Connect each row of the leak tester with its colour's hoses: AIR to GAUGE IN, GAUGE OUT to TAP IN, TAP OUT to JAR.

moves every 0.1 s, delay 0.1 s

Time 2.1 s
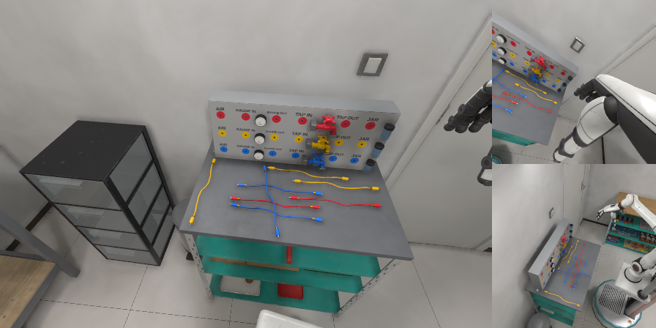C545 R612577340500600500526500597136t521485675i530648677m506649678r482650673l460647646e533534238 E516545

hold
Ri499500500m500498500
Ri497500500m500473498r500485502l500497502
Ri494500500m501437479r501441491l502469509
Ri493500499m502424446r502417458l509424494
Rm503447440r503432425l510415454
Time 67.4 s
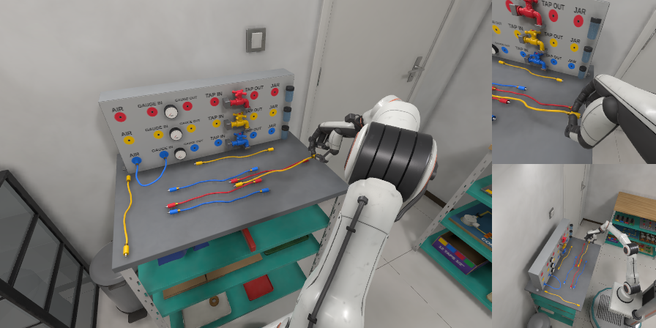C539 R565638427458590486471501596000t526551655i526578657m509564589r486561579l469560572e554558321 E477538

R515524503500501504500
R509518502500501502500
R505513500500500501500
R501507499t502513494i502489494
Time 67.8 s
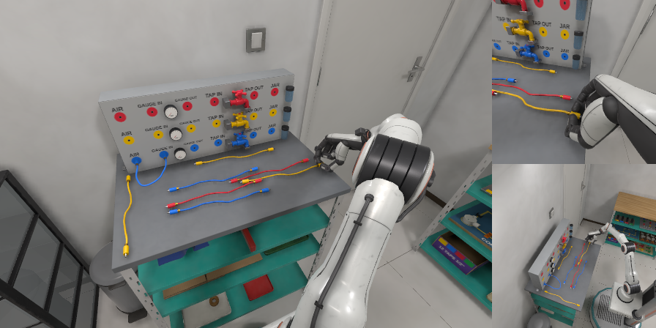C539 R571649429452587486472500596000t526551655i526578657m509564589r486561579l469560572e560564326 E477538

Rt501511495i501491495
R500503499t501513494i501490495
Rt501514493i502488494
Rt501515493
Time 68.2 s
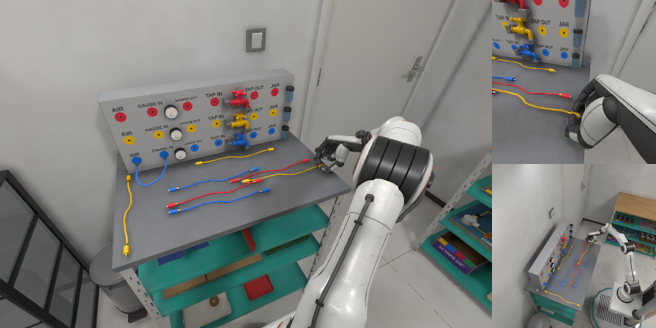C539 R571649429452587486471500596000t527551654i526579657m509564589r486561579l469560572e560565326 E477538

hold
hold
hold
R499499499
hold
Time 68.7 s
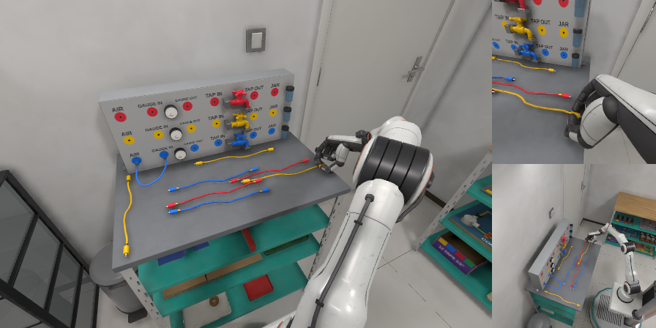C539 R571649429452587486472500596000t527551654i526579657m509564589r486561579l469560572e560565326 E477538

hold
hold
R499499499
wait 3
Rt501514493
Rt500507497i501494497
Rt500499500i500499500
Ri500501500
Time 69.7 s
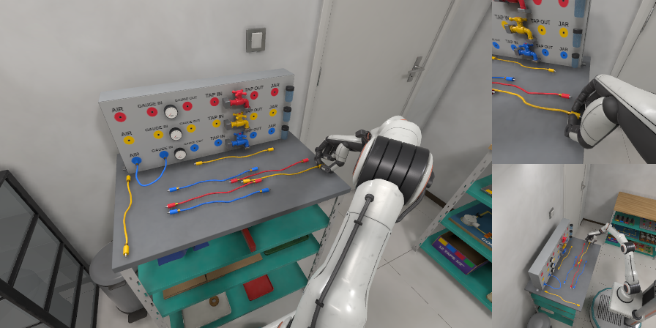C539 R571649429452587486472500596000t526551655i526579657m509564589r486561579l469560572e560564326 E477538

Rt500498500i500502500r501500500l499500500
Rt500498500i500502500
Rt500497500i500503500
Rt500496500i499504500r499500500l501500500
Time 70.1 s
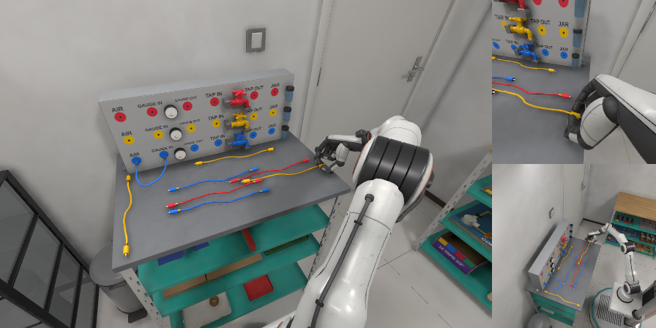C539 R571649429452587486471500596003t526548655i526582657m509564589r487561579l468559572e560564326 E477538

Rm500500501r499500501l501500501
Rt499500500i499503500m500499508r500496504l502498505
Rt499502500i500501500m500497510r500497508l501499505
R500496499t499498500i500505500m500498510r500499506l501498504
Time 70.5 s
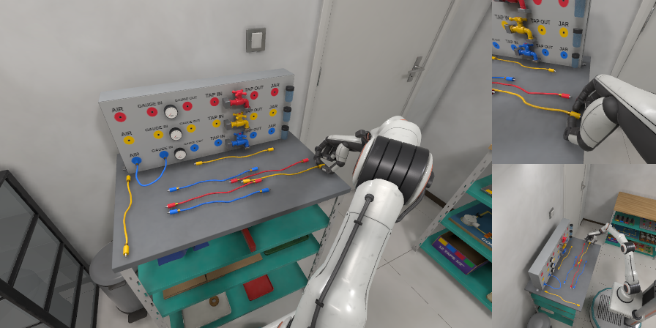C539 R571649429452587486471500596006t526547655i525585657m509562596r486558584l469558576e560564326 E477538

R500492498t499497500m500500507r500499504l501497505
R500484498m499502505r500500503l501497505
R501475499m499501504r500500503l501498504
R496466502499502499500r500500503l501500503
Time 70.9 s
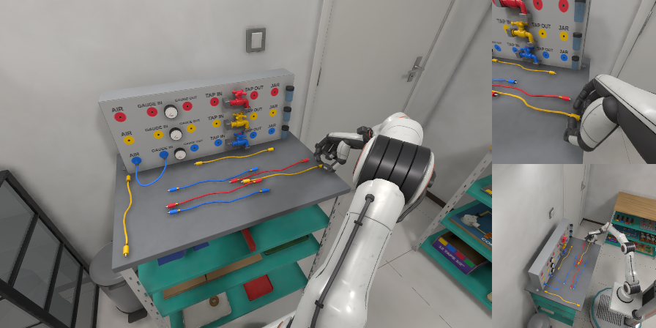C539 R571643429452587486472500596011t525544655i525590657m509562604r486558589l470555582e559563324 E477538

R486463504497506498500r500500503
R468468507494511496500r500500503l500501502
R450478509492517495500
R439486510492520494500
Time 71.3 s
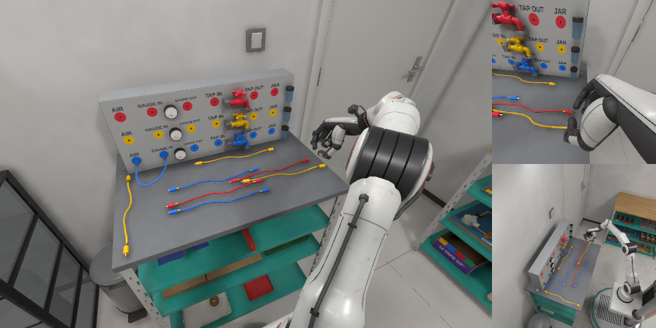C539 R559630432454588486488509599011t525543655i525590657m508562605r486558593l470555584e548554319 E477538

R438489508493521494500
R441491506494521494500
R443492503496520495500
R445495501498518495500
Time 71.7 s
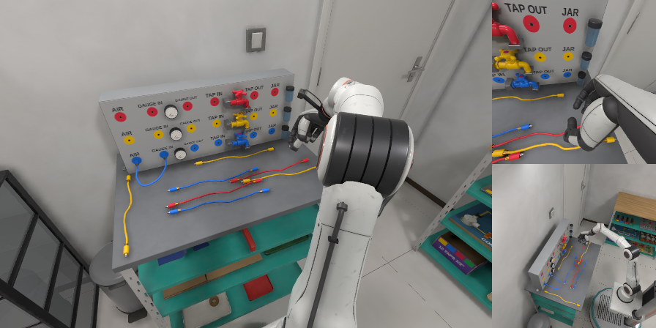C539 R534627435457590491519519596011t525544655i525590657m508562605r486558593l470556585e533544309 E477538

R447497499499518496500
R449499498499517497500
R452500497500516498500
R453501497501516499500
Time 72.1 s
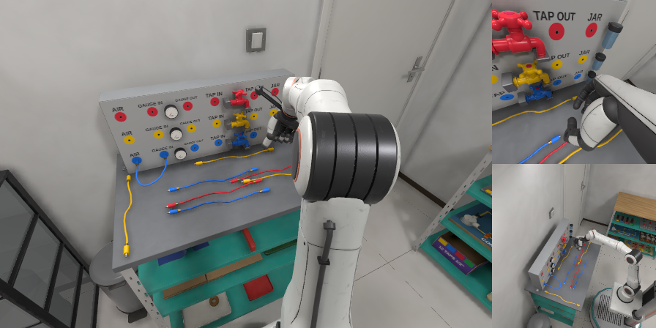C539 R512627435461592500544519588011t525544655i525590657m508562605r486558593l470556585e524540302 E477538

R454502496502516499500
R454503495502516499500
R454504495503515499500
R454506494504515500500
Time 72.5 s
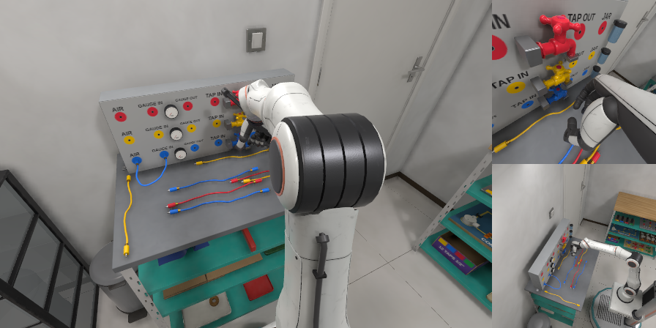C539 R492628434464592512563515576011t525544655i525590657m508562605r486558593l470556585e517539299 E477538

R452509493505516500500
R451510493506517500500
R451511494507516500500
R457512495507514500500
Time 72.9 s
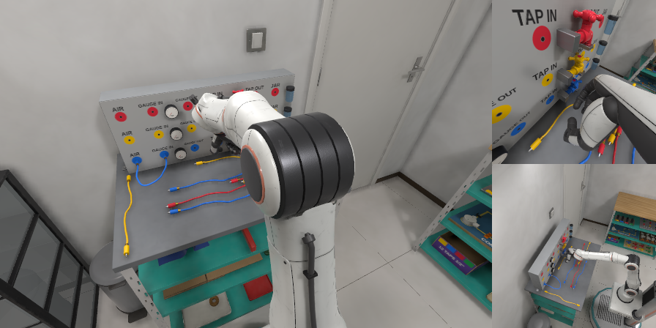C539 R471633432469591528580509559011t525544655i525590657m508562605r486558593l470556585e509541301 E477538

R464512496506512500500
R474512496505508500500
R484512497503505501500
R494508499502502501500
